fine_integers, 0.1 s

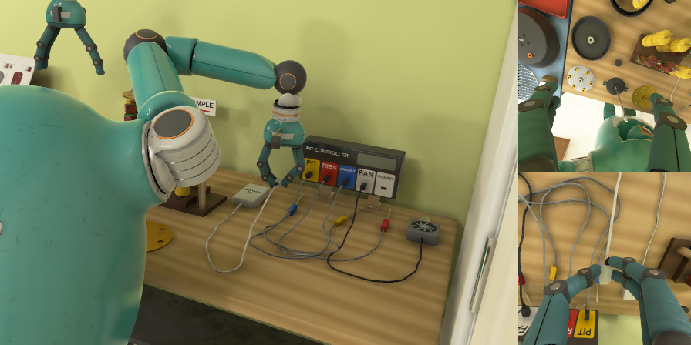R 400 -355 919, 6 2 -100, 5 100 2, 10, tips 0 -13 145, 12 13 146, -12 15 147. L 432 163 1128, 0 0 -100, 0 -100 0, 126, tips 0 75 145, 12 -74 147, -12 -74 147. Base. Camera -621 -473 1319, 92 15 -35, 18 -98 6
39958,-35476,91885,738,30826,362,997,0,-1289,14458,1152,1345,14578,-1152,1492,14651,43223,16257,112761,31408,17,7,12610,0,7515,14544,1152,-7403,14656,-1151,-7404,14656,0,0,0

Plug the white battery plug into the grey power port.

40386,-41196,92087,598,30789,485,0,0,334,13730,1151,151,14066,-1152,68,14120,43201,16224,112810,31413,17,3,12610,0,7515,14544,1151,-7403,14656,-1152,-7404,14656,15,-9,4
